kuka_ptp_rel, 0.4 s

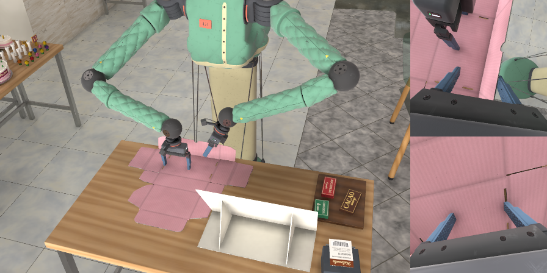R joints 57 35 -88 107 58 -82 74, 633 -57 15, 0 0 -100, 0 -100 0, 110. L joints 78 47 -115 123 62 -39 -7, 551 75 72, 5 -47 -88, -100 0 -6, 80. Torso joints 796. Base. Camera 2029 634 1346, -74 -29 -61, -32 95 -6

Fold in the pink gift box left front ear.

R: PTP_REL {A1 -0.04, A2 -0.02, A3 -0.03, A4 -0.06, A5 -0.05, A6 0.06, A7 -0.02}
R: GRIP(110.0)
L: PTP_REL {A1 1.74, A2 3.29, A3 -4.01, A4 1.26, A5 -1.36, A6 -5.75, A7 -0.50}
SET_torso({t1 0.9})
